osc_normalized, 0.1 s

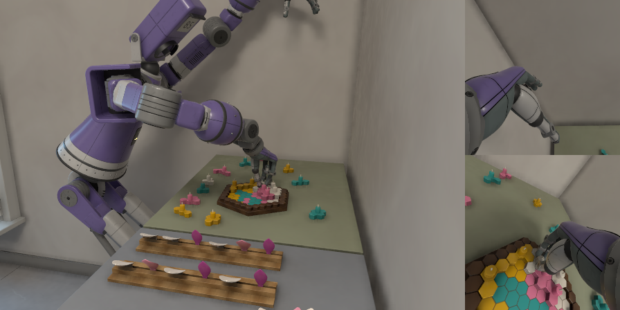R 512 -154 845, 1 2 -100, 65 76 2, 9, tips 15 34 125, 24 59 126, 6 58 126, -11 42 59. L 634 136 1399, 22 -21 -95, -96 -22 -18, 96, tips 15 12 123, 21 -106 124, 4 -106 125, -13 -107 122. Base. Camera 507 -1272 1251, -8 96 -27, 100 9 1

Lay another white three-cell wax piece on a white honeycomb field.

[0.000, 0.000, 0.002, 0.000, 0.000, 0.000, 0.75, -0.001, -0.010, 0.000, -0.001, 0.014, -0.001, 0.000, 0.013, -0.001, 0.000, 0.000, 0.000, 0.000, 0.000, 0.000, 0.000, 0.000, 0.000, -1.00, 0.000, 0.000, 0.000, 0.000, 0.000, 0.000, 0.000, 0.000, 0.000, 0.000, 0.000, 0.000, 0.000, 0.000, 0.000]
